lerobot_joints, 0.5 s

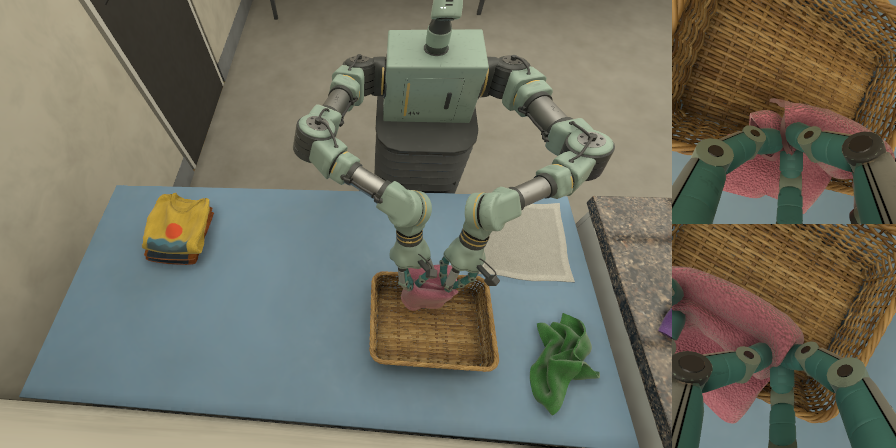R joints 107 18 -106 81 -111 78 -48, 642 -48 954, 37 12 -92, 3 -99 -11, 1, tips 0 -17 144, 7 -1 146, -3 0 145. L joints 102 20 -97 82 -119 84 7, 640 52 955, 37 -14 -92, 77 -51 39, 5, tips 0 10 145, 3 -7 145, -14 -1 146. Torso joints 281. Base. Camera 974 -146 1835, -49 -11 -87, -10 99 -7
{"right_j1.pos": 107.1, "right_j2.pos": 17.5, "right_j3.pos": -106.2, "right_j4.pos": 80.6, "right_j5.pos": -110.7, "right_j6.pos": 77.8, "right_j7.pos": -48.2, "right_grip.pos": 1, "right_thumb_x.pos": 0.0, "right_thumb_y.pos": -16.9, "right_thumb_z.pos": 144.4, "right_index_x.pos": 6.7, "right_index_y.pos": -1.1, "right_index_z.pos": 145.7, "right_middle_x.pos": -2.6, "right_middle_y.pos": -0.1, "right_middle_z.pos": 144.6, "left_j1.pos": 101.8, "left_j2.pos": 20.1, "left_j3.pos": -96.8, "left_j4.pos": 81.9, "left_j5.pos": -118.7, "left_j6.pos": 84.3, "left_j7.pos": 6.8, "left_grip.pos": 3, "left_thumb_x.pos": 0.0, "left_thumb_y.pos": 9.9, "left_thumb_z.pos": 145.2, "left_index_x.pos": 3.4, "left_index_y.pos": -6.9, "left_index_z.pos": 145.1, "left_middle_x.pos": -13.6, "left_middle_y.pos": -1.0, "left_middle_z.pos": 146.1, "t1.pos": 281.2, "forward.pos": 0.0, "left.pos": 0.0, "turn_left.pos": 0.0}

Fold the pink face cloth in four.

{"right_j1.pos": 108.3, "right_j2.pos": 16.9, "right_j3.pos": -105.8, "right_j4.pos": 78.4, "right_j5.pos": -108.1, "right_j6.pos": 80.2, "right_j7.pos": -51.6, "right_grip.pos": 27, "right_thumb_x.pos": 0.0, "right_thumb_y.pos": 9.9, "right_thumb_z.pos": 127.6, "right_index_x.pos": -30.8, "right_index_y.pos": -17.6, "right_index_z.pos": 110.3, "right_middle_x.pos": 30.8, "right_middle_y.pos": -17.7, "right_middle_z.pos": 110.1, "left_j1.pos": 103.2, "left_j2.pos": 19.6, "left_j3.pos": -96.5, "left_j4.pos": 79.7, "left_j5.pos": -116.1, "left_j6.pos": 86.3, "left_j7.pos": 3.9, "left_grip.pos": 27, "left_thumb_x.pos": 0.0, "left_thumb_y.pos": -19.4, "left_thumb_z.pos": 123.8, "left_index_x.pos": -26.4, "left_index_y.pos": 15.9, "left_index_z.pos": 112.2, "left_middle_x.pos": 26.1, "left_middle_y.pos": 14.9, "left_middle_z.pos": 110.9, "t1.pos": 281.2, "forward.pos": 0.0, "left.pos": 0.0, "turn_left.pos": 0.0}
